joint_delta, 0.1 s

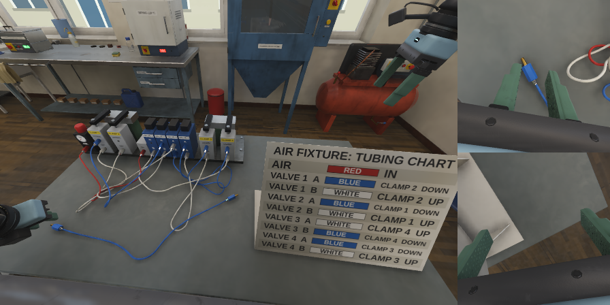R joints 133 35 -93 45 105 -104 -60, 621 -363 1189, 6 17 -98, 95 -31 0, 110. L joints -12 48 40 136 41 -94 48, 317 529 924, 38 31 -87, 63 -77 0, 31. Torso joints 450. Base. Head 5 44. Camera 170 7 1368, 72 6 -69, 9 -100 0

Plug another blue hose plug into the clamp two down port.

L546504436497430437638500 B500500500 E501500
